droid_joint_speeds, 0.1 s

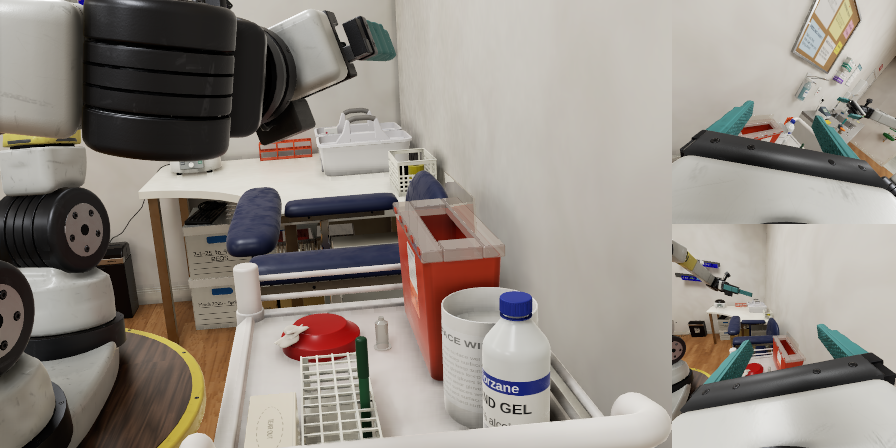R joints -70 -40 -81 110 40 69 62, 465 -220 1306, 32 94 -7, 90 -29 33, 110. L joints 66 1 -2 109 71 106 70, 414 369 1314, 70 -71 -9, -68 -70 22, 101. Camera 448 -827 1341, 4 96 -27, 100 -6 -7

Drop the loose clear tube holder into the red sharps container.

[0.00, 0.00, 0.00, 0.00, 0.00, 0.00, 0.00, 0.00, -0.15, -0.01, 0.07, 0.44, -0.19, -0.52, -0.53, 0.15]
